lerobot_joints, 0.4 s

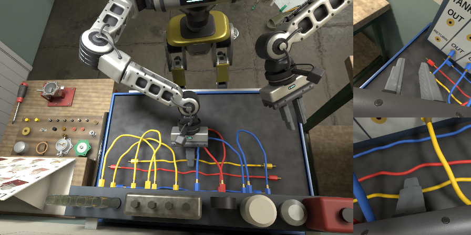R joints 106 16 -122 90 60 -59 -85, 594 -67 16, 67 -6 -74, -9 -100 0, 0. L joints 133 36 -124 109 71 -76 -82, 539 218 177, 67 33 -67, 44 -90 0, 25. Torso joints 427. Base. Camera 735 -30 748, -38 -10 -92, 4 99 -12
{"right_j1.pos": 106.4, "right_j2.pos": 15.6, "right_j3.pos": -121.6, "right_j4.pos": 90.2, "right_j5.pos": 59.7, "right_j6.pos": -58.7, "right_j7.pos": -84.8, "right_grip.pos": 0, "left_j1.pos": 132.7, "left_j2.pos": 35.7, "left_j3.pos": -124.0, "left_j4.pos": 109.5, "left_j5.pos": 71.1, "left_j6.pos": -76.4, "left_j7.pos": -81.6, "left_grip.pos": 22, "t1.pos": 426.7, "forward.pos": 0.0, "left.pos": 0.0, "turn_left.pos": 0.0}

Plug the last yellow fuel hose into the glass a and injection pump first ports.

{"right_j1.pos": 110.2, "right_j2.pos": 18.2, "right_j3.pos": -120.4, "right_j4.pos": 105.8, "right_j5.pos": 63.2, "right_j6.pos": -65.2, "right_j7.pos": -77.5, "right_grip.pos": 0, "left_j1.pos": 132.2, "left_j2.pos": 32.7, "left_j3.pos": -125.0, "left_j4.pos": 109.6, "left_j5.pos": 74.8, "left_j6.pos": -87.0, "left_j7.pos": -68.4, "left_grip.pos": 22, "t1.pos": 428.2, "forward.pos": 0.1, "left.pos": 0.0, "turn_left.pos": 0.0}
